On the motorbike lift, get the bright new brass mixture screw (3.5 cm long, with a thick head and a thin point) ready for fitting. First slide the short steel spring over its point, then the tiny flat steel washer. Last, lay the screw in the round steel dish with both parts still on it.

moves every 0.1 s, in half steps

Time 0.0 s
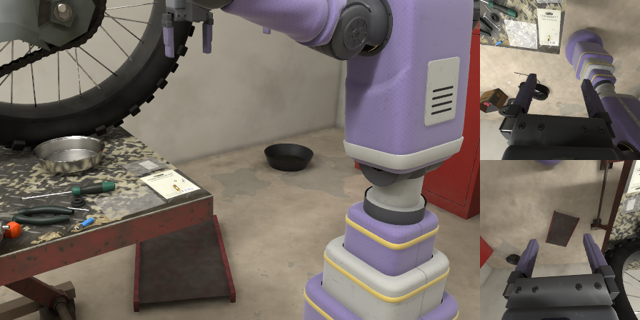C523 R524539526500600500417500444068e577501544 L477544480500600500583500556068e492506426

R504500500 L504498498
R504502500 L504502498
R504510500e492522503 L504510498e498508504
R504522500e490540505 L504522498e498520504
R502532500e491548507 L502532500e498532504
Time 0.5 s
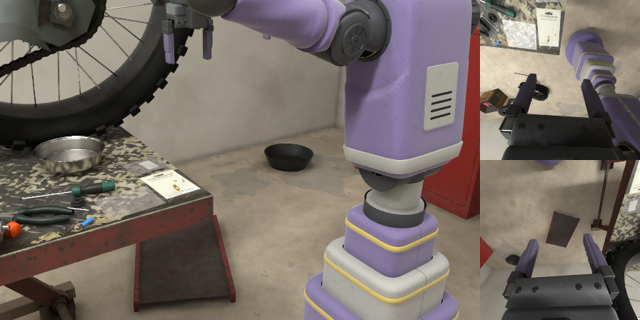C523 R524543526500600500417500444068e576505545 L477548480500600500583500556068e492509426

R502540500e491552507 L502540500e496540504
R502550500e491558509 L504548498e494548502
R504546498e491554509 L504544498e494548504
R504538498e493548507 L504538498e496544504
R504540500e493548507 L504540498e496546504
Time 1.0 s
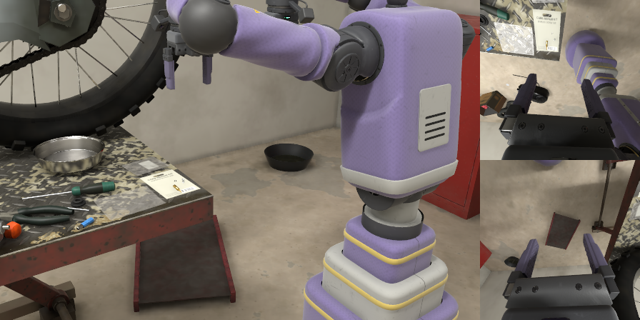C523 R524556526500600500417500444068e575519548 L477560480500600500583500556068e491522426

R504542500e491550507 L504542498e494548504
R504538500498500500500e491548507 L504538496e494544504
R504530498e492540505 L504532496498500500500e496536504
R504530498500500500500e492540503 L504532498e496538506
R504540500e490548505 L504538498e494548504
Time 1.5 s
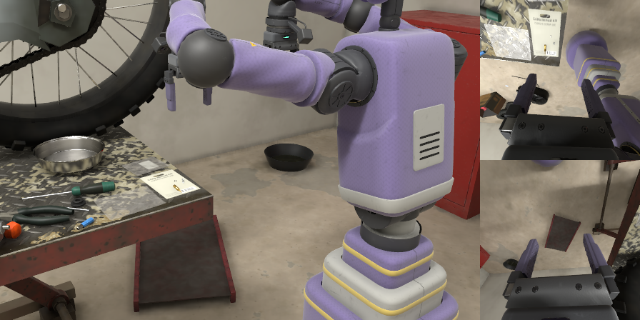C523 R524566526500600500417500444068e573531550 L477571480500600499583500556068e490534427

R502540500e491548507 L502540498e494550504
R502536500e490544505 L502536496e496544504
R504538498e491548507 L504538496e496546502
R504538498e491546507 L506538496e496544502
R504532500e492540505 L504532498e498538502
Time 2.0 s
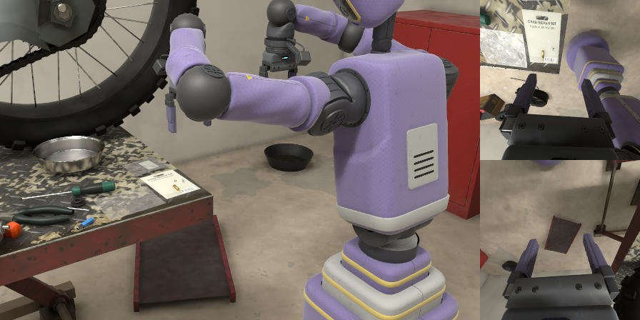C523 R524577526500600500417500444068e572544552 L477581480500600499583500556068e489547427

R504536500e491544507 L504536498e498540502
R504538500e491548507 L504538496e500540502
R502538498e489548507 L504538496e502536500
R504536498e488548505 L504538496e502534500
R504530498e490544505 L504530498e502532502
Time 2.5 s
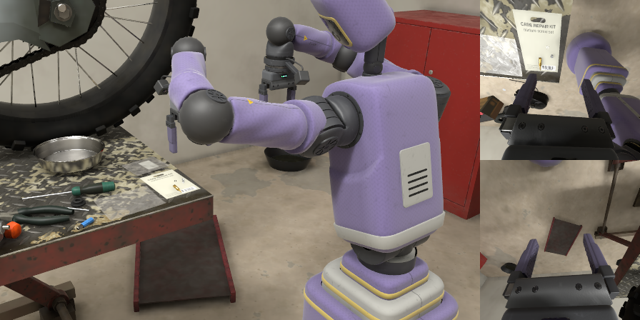C523 R524587526500600499417500444068e570556554 L477592480500600499583500556068e490557427

R504520498e490536503 L504520498e502526504
R504508498e492520501 L504508496502500500500
R504502500502500500500e494508498
R504500498
hold
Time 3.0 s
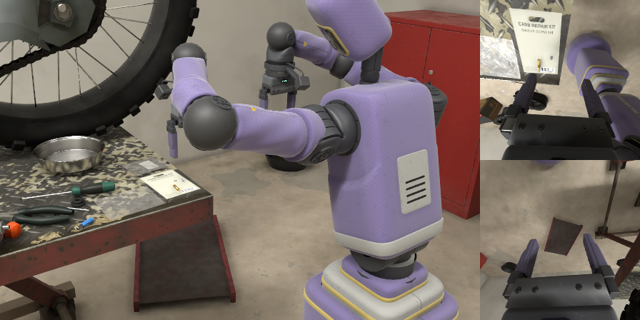C523 R525589526500600500417501444068e568561554 L478594479500600500583500556068e491559426

hold
R500500500498500502460 L502502498500500502460
R489504493495500510460e502500502 L500504494500500502460
R477508486491502519460e506498504 L499508490500500500460
R467510483486502523460e502510506 L497512486500500500460
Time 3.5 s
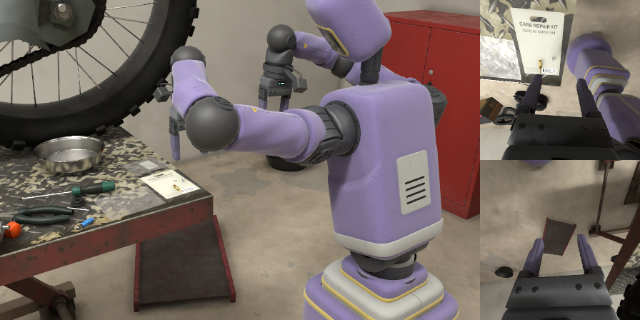C523 R522590524493600497417493445051e569560555 L477595479500600500583500556052e492559426

R462510481484502527465e499520508 L493514485500500500461
R460510477484502529500 L493516483
R458510477482502530500 L495516482
R458510477482502530500 L495516482
R460510479482502530500 L493516483
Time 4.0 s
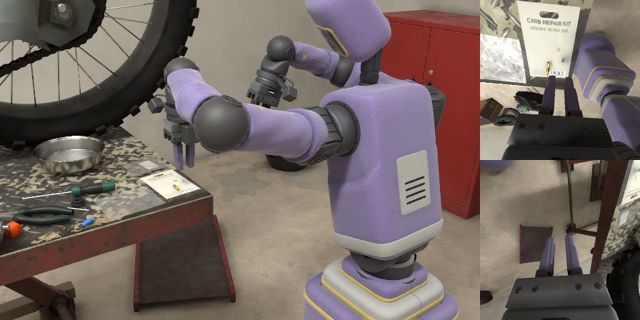C523 R509594518465592480423460450016e569567557 L474600474500600500583500556013e496558422

R460510479482502530500 L493514483500500502500
R460510479484504531500 L495514482
R462508479484504529500 L495514484
R464506481484502527500 L495512486
R470506482486500523500 L497510488
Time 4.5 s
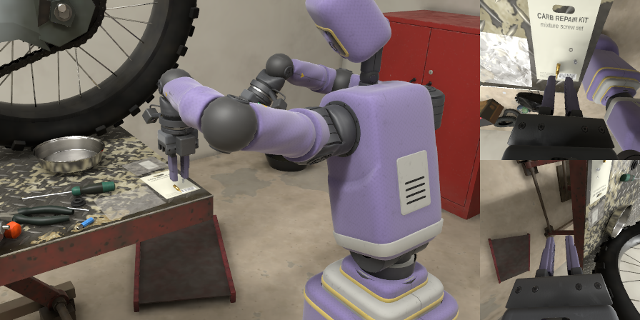C523 R497596512443576469436435460016e569576557 L472604470500600500583500556013e499557420

R477506486489502519500 L499506492
R487502493495502510500 L500502496
L502500498
hold
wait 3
R504498498 L504498498
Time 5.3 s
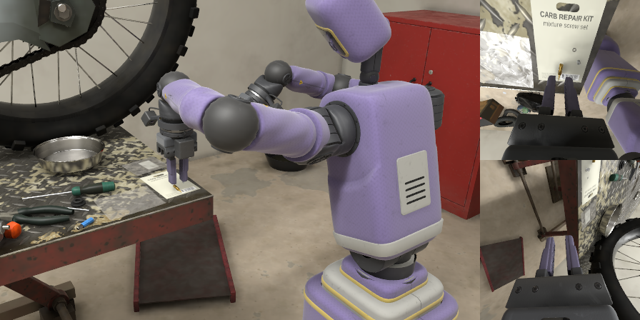C523 R495597511438571467440429463016e569580557 L472605469500600500583500556013e499557419

R506498498
L504496500
hold
hold
hold
L502510498
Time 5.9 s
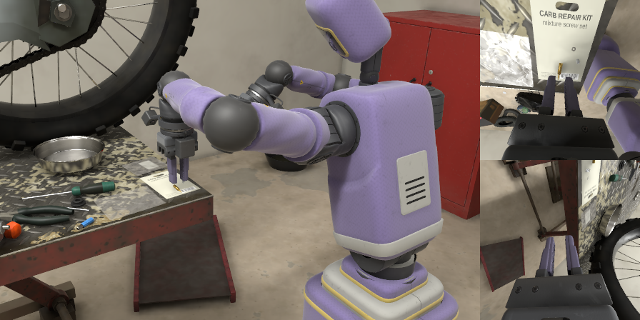C523 R495597511438571467440429463016e569580557 L472604469500600500583500556013e499557419

L502522498
L502524500
L502522500
hold
L504504498
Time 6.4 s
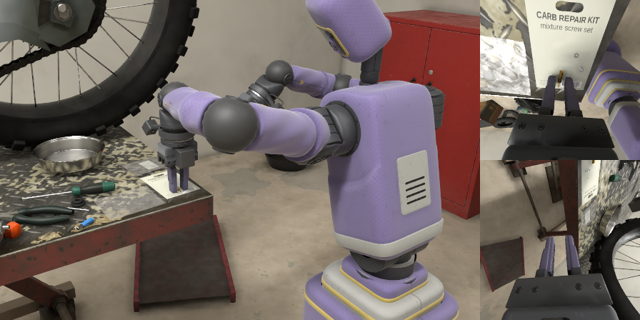C523 R495597511438571467440429463016e569580557 L472610469500600500583500556013e499557420

hold
hold
L502504500500500498496
hold
L502504498500500500496
L502504500500500502504
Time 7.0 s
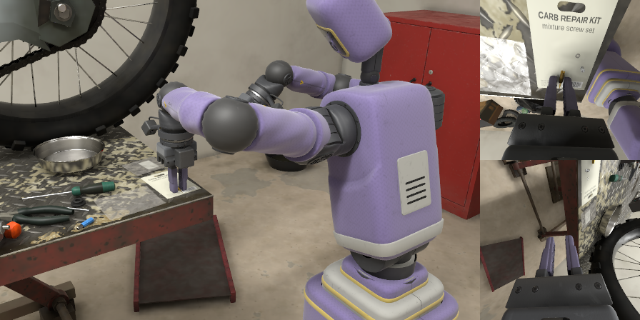C523 R495597511438571467440429463016e569580557 L472610469500600500583500556009e499557420

L504504500500500500504
L504504500500500500504
L502504498500500500504
hold
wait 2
R487502493495500510500 L502486500500502500500
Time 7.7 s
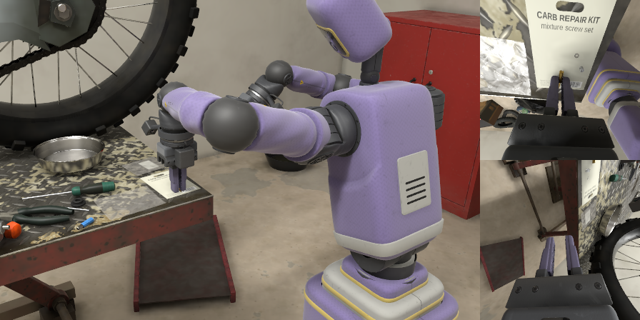C523 R495597511438571467440429463016e569580557 L472610469500600500583500556005e499557420

R471504484488502521500 L502470502500504500500
R462506479484502529500 L495460518500506500500
R458506477483502533500 L487460539500510500500
R456506477481502534500 L480478556500510500500
R456506477480502532500 L479494562500510502500
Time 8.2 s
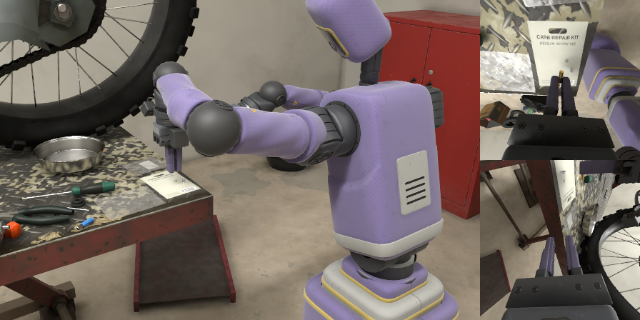C523 R484599506422547459460412475016e567591554 L469602477500600499586500550005e491562426

R466504481484502527500 L484502549
R477502486488502521500e497524486 L490504531502502500500e462580551
R481500487489502519500e494528480 L494502523502504500500e475548542
R481502489491502517500 L494500525e479526542
R473504486488502521500 L492500527498504502500e483518537
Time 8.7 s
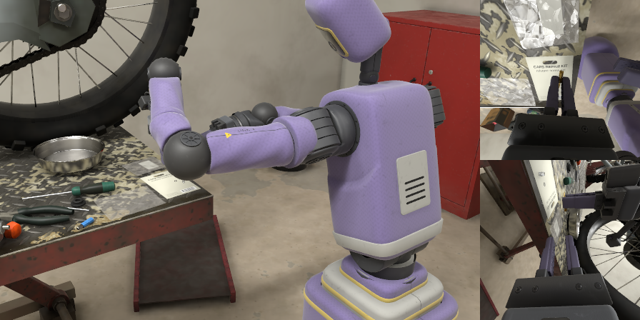C523 R476600502414526456478403487016e565601548 L465602487500600500589500546005e481577438

R464504481484502527500 L492500527500504500500e487510533
R464504479484502529500 L495498518500504500500e492502521
R470504482486502527500 L500498506e497502510
R475502484491502517500 Le498502504
R477498486
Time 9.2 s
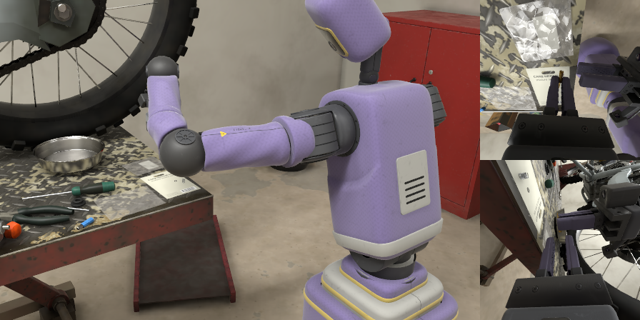C523 R466602497410500456500400500016e561607538 L463602491500600499590500544005e479578442

R479496486
R481498487
R487498489
R491496493
hold
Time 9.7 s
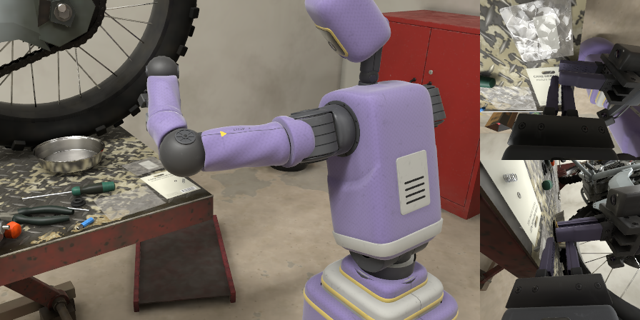C523 R460601495410500456500400500016e556602535 L463602491500600499590500544005e479578442

hold
R506498498
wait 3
R506496496
R507496493
hold
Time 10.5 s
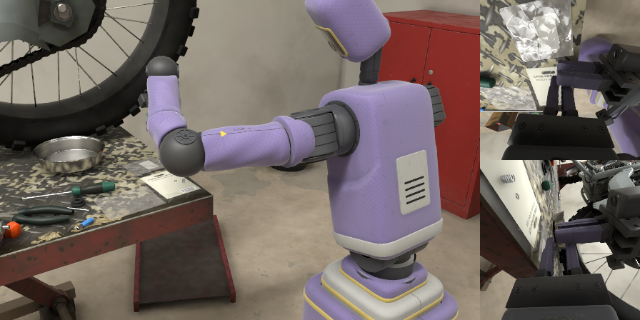C523 R460601494410500456500400500016e555602535 L463602491500600499590500544005e479578442

hold
R506498498500500500494
hold
R506498498498500500494
R506498498500500500497
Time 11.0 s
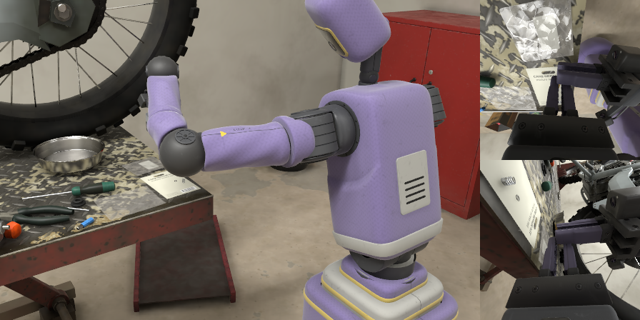C523 R460601494410500456500400500010e555602535 L463602491500600499590500544005e479578442

hold
R506496498500500502497
R506496498500500502497
R506496498500500500500
hold
R506496498498500500504
hold
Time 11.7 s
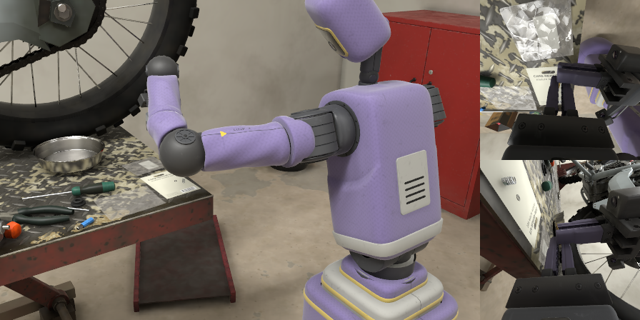C523 R460601494410500456500400500005e556602534 L463602491500600499590500544005e479578442

hold
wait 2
L504500500500500500510
L504500500500500500508
hold
hold
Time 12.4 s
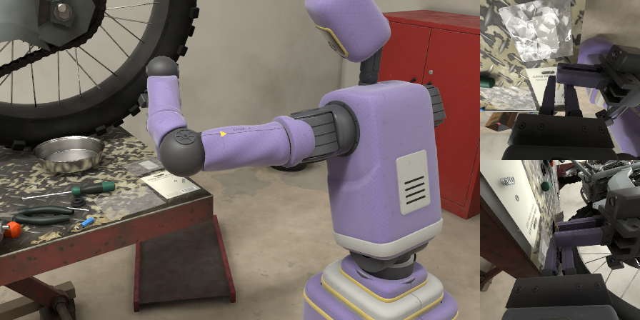C523 R460601494410499456500400501005e556602535 L463602491500600499590500544013e479578442

hold
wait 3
L507496489
L513496481
L518498472
R506498498498500498500 L521500466502500500500
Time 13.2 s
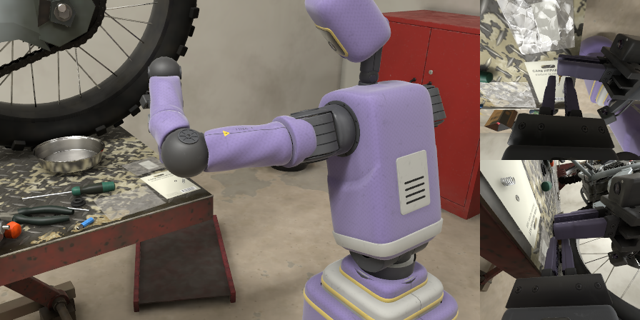C523 R460601494410499456500400501005e556602535 L465602487500600499590500544013e481576438

R506498498477500488500 L525504466
R506498498452500476500 L528508470
R506498498429500466500 L528510476
R506496498412500459500 L526510480
R506496498406500455500 L521508482
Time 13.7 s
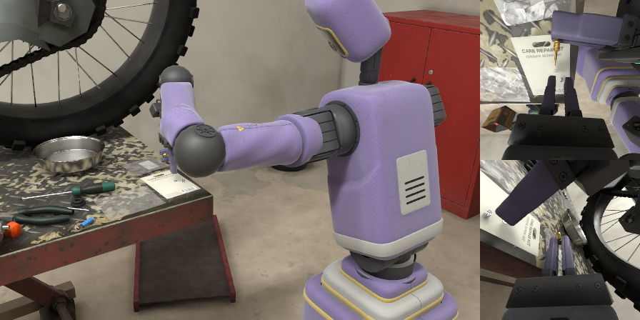C523 R460601494410500456480411541005e556605533 L471604480500600500590500544013e488570427

R506498498408500455500 L515504487
R506498498412500457500
R506496498419500462500e502516478
R506496500435500469500
R506498498456500477500e498500498 L504500500
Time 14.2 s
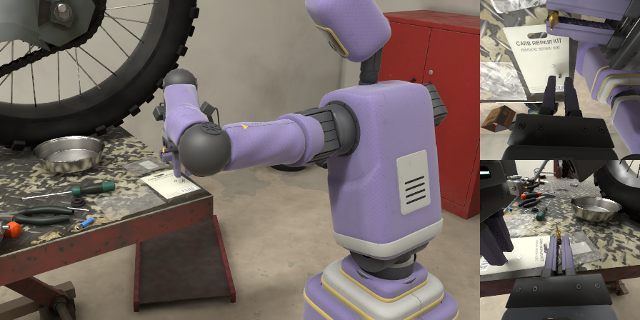C523 R460601494410499456456489589005e557610527 L473606478500600500590500544013e489569425

R506496498477500488500
hold
R506496498
hold
hold
L502504500500500502500
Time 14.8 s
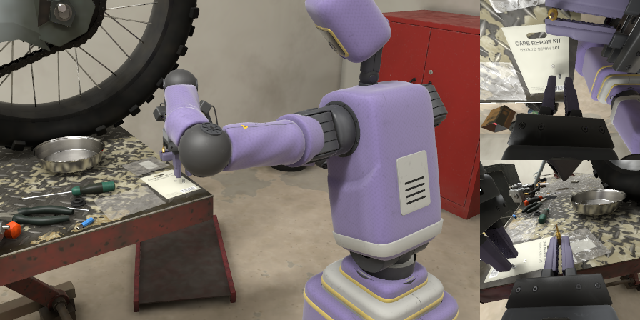C523 R460601494410500456456500590005e557610527 L473606478500600500590500544013e489569425

L500510502
L500512502
L502512502
hold
hold
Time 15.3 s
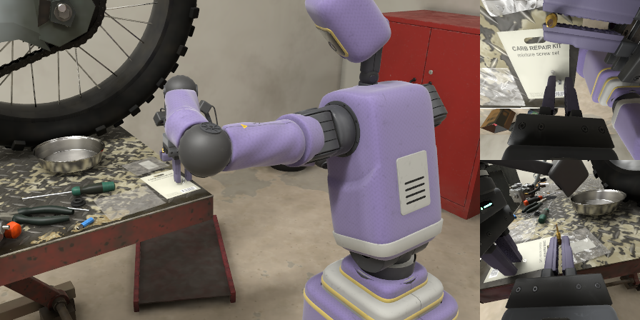C523 R460601494410500456456500590005e557610527 L473609479500600500590500544013e489569425

hold
L502498500500500500497
L502498500498500500497
hold
L502500498500500502497
hold
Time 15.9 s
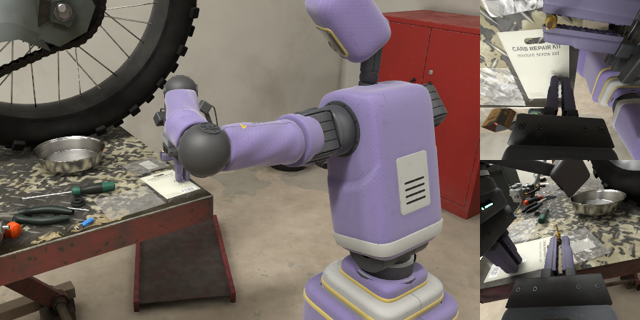C523 R460601494410500456456500590005e557610527 L473609479499600500590501544005e489569425

L504498500500500500497
hold
hold
L502498498500500500506
hold
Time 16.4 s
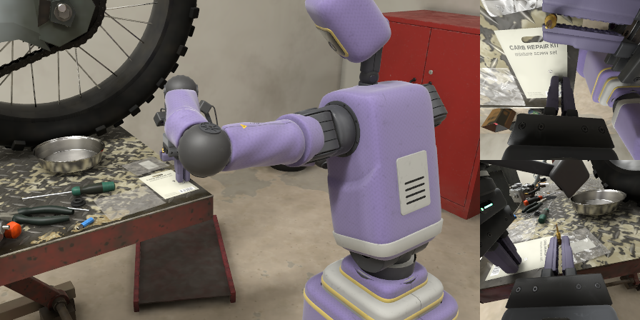C523 R460601494410500456456500590005e557610527 L473609479499600500590501544004e489569425

hold
hold
hold
hold
Le498496502
Le500486502
